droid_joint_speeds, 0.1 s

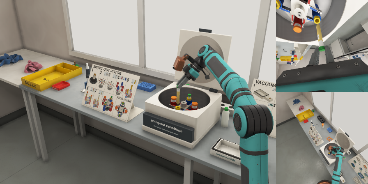R joints -52 15 72 41 91 -86, 403 680 1112, -51 42 -75, -64 -77 0, 20. Base. Camera -731 -217 1773, 61 66 -44, 73 -69 -3

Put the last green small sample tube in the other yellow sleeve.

[0.00, 0.00, 0.00, 0.00, 0.00, 0.00, 0.85, 0.000, 0.000, 0.00]
